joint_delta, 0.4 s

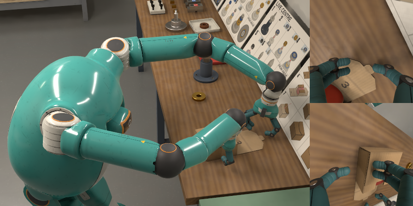R joints 106 33 -78 78 113 -70 -70, 479 82 45, -23 38 -90, -62 66 43, 46, tips 0 -32 130, 12 31 130, -12 31 131. L joints 102 53 -85 59 -78 89 15, 597 268 15, -16 4 -99, 96 -21 -17, 46, tips 0 32 130, 12 -31 131, -12 -31 131. Torso joints 429. Base. Camera 659 -1282 1206, -23 79 -57, 96 27 -2

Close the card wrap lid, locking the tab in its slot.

R500497494505491505505501t500500501i500501504m500501500 L496496500494499495499499t500501500i500500501m500500500 B500500500
